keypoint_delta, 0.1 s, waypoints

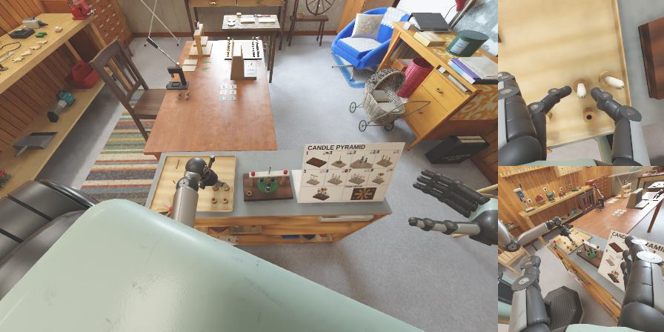R 401 390 169, -77 27 58, 63 14 77, 126, tips 0 -75 145, 23 74 147, 0 74 147, -23 74 147. L -173 773 421, 8 96 25, 95 0 -33, 29, tips 0 24 145, 23 -99 132, 0 -22 147, -23 -99 133. Base. Head 22 56. Camera 835, 0 83 56, 100 0 0

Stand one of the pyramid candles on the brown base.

R500500500499500500499500500 L499500500493500503511500498t500494500i500497497m500506500r500496496 B500500499 E500499
